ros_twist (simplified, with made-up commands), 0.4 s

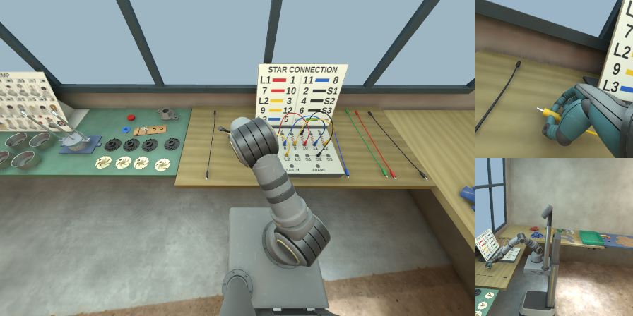R 579 192 14, 21 42 -88, 90 -43 0, 1, tips 14 27 90, 16 46 92, 5 37 53. Base. Head 0 57. Camera 9 159 664, 54 0 -84, 0 -100 0

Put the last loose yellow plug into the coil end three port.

twist: {linear: {x: 0.000, y: 0.000, z: -0.024}, angular: {x: 0.00, y: 0.00, z: 0.00}}
gripper: {position: 0.000}
thumb: {thumb_x: 0.000, thumb_y: 0.000, thumb_z: 0.000}
index: {index_x: 0.000, index_y: 0.000, index_z: 0.000}
middle: {middle_x: 0.000, middle_y: 0.000, middle_z: 0.000}
cmd_vel: {linear: {x: 0.000, y: 0.000}, angular: {z: 0.000}}
head: {pan: 0.00, tilt: 0.00}
